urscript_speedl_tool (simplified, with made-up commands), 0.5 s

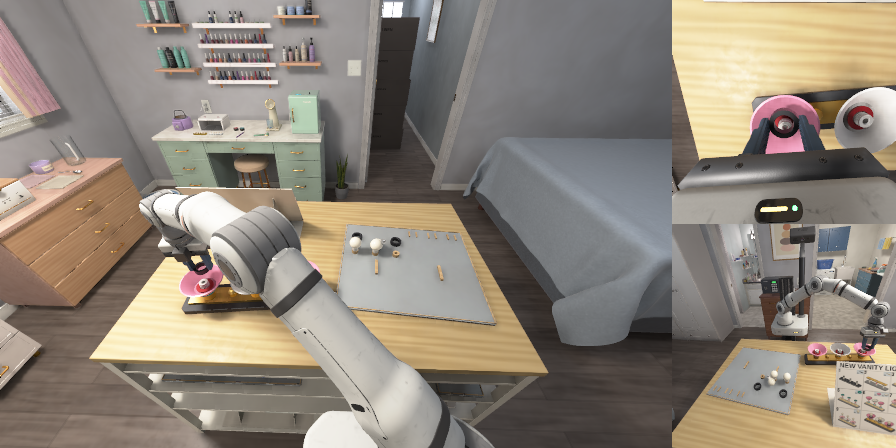R -396 554 489, 0 99 10, 100 -1 6, 41. Base. Camera 1514, 0 63 78, 100 0 0

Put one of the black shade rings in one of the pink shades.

speedl(in_tool([-0.053, -0.002, 0.049, 0.00, 0.00, 0.00]), a=5)
rq_move(173)
set_base([0.000, 0.000, 0.000])
